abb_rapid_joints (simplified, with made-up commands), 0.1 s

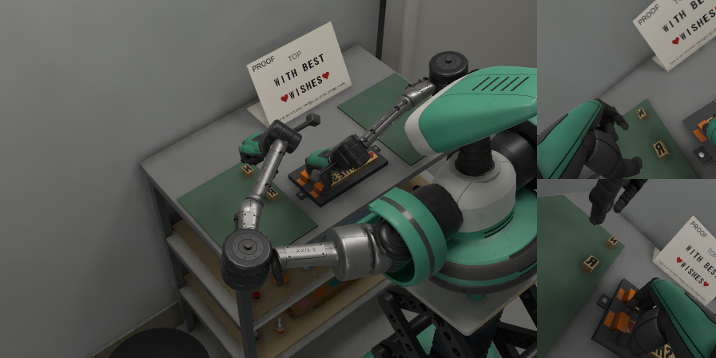R joints 95 11 -96 110 48 -91 100, 427 95 886, 0 0 -100, 100 1 0, 15, tips 15 24 125, 15 64 126, 7 45 63, -10 43 56, -22 42 51. L joints 119 69 -104 126 67 -70 61, 494 214 984, 0 0 -100, -100 0 0, 30, tips 15 -16 124, 15 -78 125, 6 -44 74, -10 -40 66, -22 -39 59. Torso joints 218. Base. Camera -522 901 2315, 55 -38 -75, -61 -79 -5
T_ROB_R: MoveAbsJ [95.3,11.3,-95.9,110.0,48.0,-90.8,99.8], v10, fine, tool0;
T_ROB_R: g_MoveTo 15.2;
T_ROB_R: Set_thumb [15.0,23.9,124.6];
T_ROB_R: Set_index [15.1,63.5,125.8];
T_ROB_R: Set_middle [6.8,44.7,63.0];
T_ROB_R: Set_ring [-10.2,43.4,55.6];
T_ROB_R: Set_little [-21.8,41.6,50.8];
T_ROB_L: MoveAbsJ [119.4,69.1,-103.7,125.7,67.0,-70.2,61.3], v10, fine, tool0;
T_ROB_L: g_MoveTo 29.8;
T_ROB_L: Set_thumb [14.9,-15.8,124.5];
T_ROB_L: Set_index [15.0,-77.5,125.4];
T_ROB_L: Set_middle [6.4,-43.7,74.2];
T_ROB_L: Set_ring [-9.6,-40.0,66.0];
T_ROB_L: Set_little [-21.5,-39.1,59.4];
Set_torso [217.9];
Set_base [0.0,0.0,0.0];

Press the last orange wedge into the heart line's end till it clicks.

T_ROB_R: MoveAbsJ [95.3,11.3,-95.8,109.9,48.0,-90.8,99.7], v10, fine, tool0;
T_ROB_R: g_MoveTo 18.2;
T_ROB_R: Set_thumb [15.0,21.8,124.6];
T_ROB_R: Set_index [15.2,66.4,125.8];
T_ROB_R: Set_middle [6.8,44.8,63.0];
T_ROB_R: Set_ring [-10.4,43.7,55.4];
T_ROB_R: Set_little [-21.2,41.0,51.6];
T_ROB_L: g_MoveTo 29.7;
T_ROB_L: Set_thumb [15.0,-15.3,124.5];
T_ROB_L: Set_middle [6.5,-43.7,74.3];
T_ROB_L: Set_ring [-9.6,-40.0,66.1];
T_ROB_L: Set_little [-21.4,-39.1,59.4];
Set_base [0.0,0.1,0.0];
